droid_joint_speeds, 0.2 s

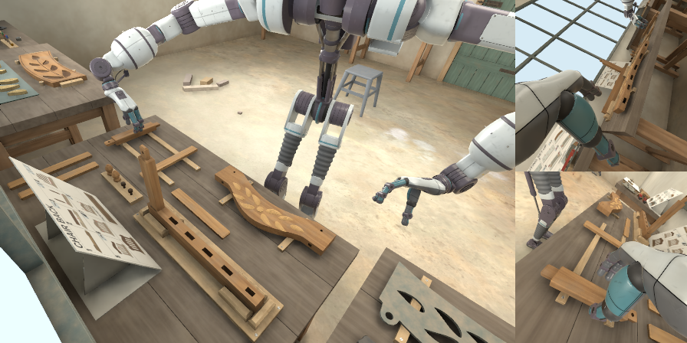R joints -9 71 10 75 116 -76 -108, 384 -715 773, 0 0 -100, 23 97 0, 64, tips 22 16 153, 34 100 155, 9 101 154. L joints 48 94 -109 115 53 58 -41, 298 411 806, 73 -24 -64, -26 78 -58, 119, tips 21 14 152, 33 -129 154, 9 -130 154. Torso joints 509. Base. Camera 1083 277 1465, -69 -33 -65, -49 87 7

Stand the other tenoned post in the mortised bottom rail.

[0.22, -0.09, -0.22, -0.13, -0.08, 0.00, -0.08, 0.46, 0.000, 0.000, 0.000, 0.000, 0.000, 0.000, 0.000, 0.000, 0.000, 0.00, 0.00, 0.00, -0.01, 0.00, 0.00, 0.01, 0.00, 0.000, 0.000, 0.000, 0.000, 0.000, 0.000, 0.000, 0.000, 0.000, 0.000, 0.000, 0.000, 0.00]
